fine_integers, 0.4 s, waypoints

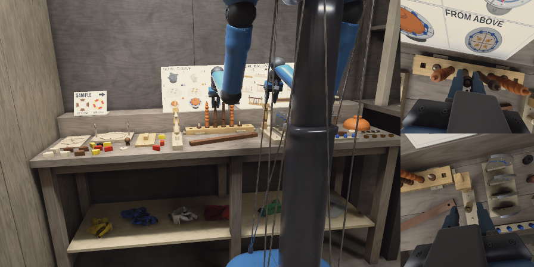R 487 -61 213, 40 0 -92, 0 -100 0, 39. L 631 238 174, 42 1 -91, 0 -100 -1, 19. Base. Camera -1047 484 478, 96 -8 -27, -9 -100 -3
48702,-6097,21270,-30730,14,-6415,3908,63072,23791,17402,-30613,16,-6667,1943,0,0,0

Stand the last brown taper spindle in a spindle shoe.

48733,-6082,21267,-30732,13,-6412,3908,63080,23812,17368,-30599,26,-6587,3243,-2,-5,-2
